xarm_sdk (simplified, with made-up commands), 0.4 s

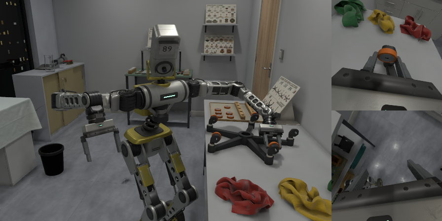R 317 -470 183, 38 0 -93, 0 -100 0, 110. L 559 298 82, 61 -62 -50, -71 -70 1, 49. Base. Camera 1140 -818 634, -75 58 -31, 61 79 0
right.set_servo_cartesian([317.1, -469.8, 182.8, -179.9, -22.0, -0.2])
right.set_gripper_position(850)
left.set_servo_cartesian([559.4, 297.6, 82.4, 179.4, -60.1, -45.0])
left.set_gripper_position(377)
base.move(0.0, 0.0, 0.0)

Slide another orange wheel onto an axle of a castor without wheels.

right.set_servo_cartesian([317.0, -469.8, 182.8, -179.9, -22.0, -0.2])
left.set_servo_cartesian([559.4, 297.7, 82.4, 179.5, -60.1, -45.0])
left.set_gripper_position(493)
